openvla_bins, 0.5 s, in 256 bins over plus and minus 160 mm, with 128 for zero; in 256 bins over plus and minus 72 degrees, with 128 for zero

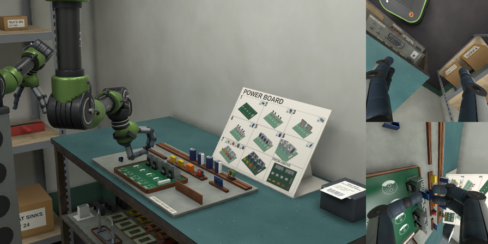R -121 96 1714, 62 52 59, 53 -83 18, 16, tips 0 -17 129, 12 17 131, -12 16 131. L -602 -57 1914, 0 96 28, -94 -10 34, 126, tips 0 75 145, 12 -74 147, -12 -74 147. Base. Camera 654, 0 -96 -28

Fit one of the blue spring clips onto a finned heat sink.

128 135 130 128 128 128 3 128 128 128 128 128 128 128 128 128 128 128 128 128 128 128 255 128 128 128 128 128 128 128 128 128 128 128 128
